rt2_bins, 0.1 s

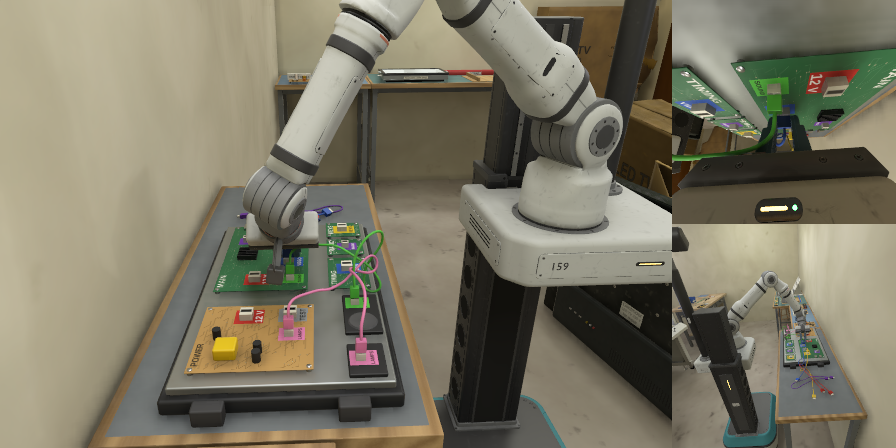R 96 -499 72, -70 1 -72, -1 -100 -1, 19. Base. Camera 873 -448 468, -91 4 -41, 5 100 -1

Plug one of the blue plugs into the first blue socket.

0 128 128 128 128 128 128 255 128 128 128
